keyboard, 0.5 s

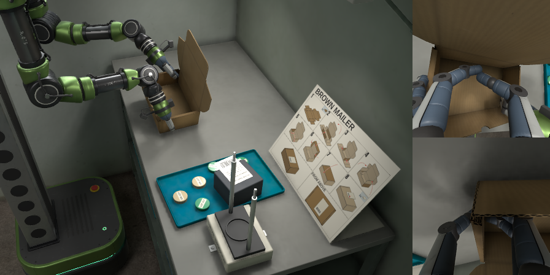R -136 986 1201, 20 94 26, -42 -16 90, 6, tips 0 -10 148, 12 12 141, -12 13 141. L -123 867 1356, 56 83 3, 36 -21 -91, 34, tips 0 1 136, 12 -7 141, -12 -94 133. Base. Camera 1814, 0 66 75, 100 0 0

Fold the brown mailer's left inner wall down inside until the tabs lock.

R> d1 s7 k1 x6 L> a6 r8 w23 i7 e1 l2 z10 thumb 0 29 9 index 0 -24 6 middle 0 -23 7 B 0 0 -0.1
